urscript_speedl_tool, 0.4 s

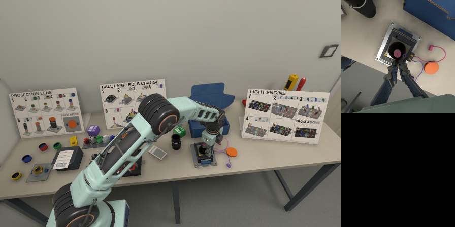R 162 824 573, 0 100 1, 68 -1 73, 8. Base. Camera 896, -4 68 73, 100 5 0

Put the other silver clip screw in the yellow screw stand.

speedl(in_tool([0.030, -0.023, -0.098, 0.02, 0.00, -0.15]), a=5)
rq_move(244)
set_base([0.000, 0.000, 0.000])
